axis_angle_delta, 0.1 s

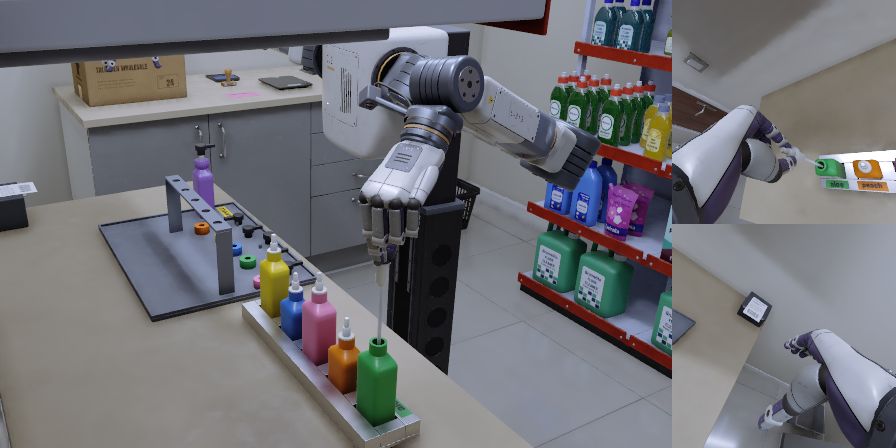R 492 -434 325, 0 0 -100, 100 0 0, 96, tips 15 -12 123, 21 106 124, 4 106 125, -13 107 122, -28 104 102. L 399 675 275, 2 2 -100, -88 -47 -3, 1, tips 15 -34 124, 16 -56 126, 6 -44 66, -10 -42 59, -22 -41 53. Base. Camera 792 1346 640, -40 -83 -39, -90 43 1

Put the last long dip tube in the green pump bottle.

right position: 0.0 0.0 0.0; thumb: 0.0 0.0 0.0
left position: 0.0 0.0 -3.4; rotation: 0.67 -0.59 -0.45 0.1; gripper: 0.0; thumb: 0.1 -0.7 -0.2; index: 0.1 0.7 -0.2; middle: 0.0 0.0 0.0; ring: 0.0 0.0 0.0; little: 0.0 0.0 0.0
base: 0.0 0.0 0.0
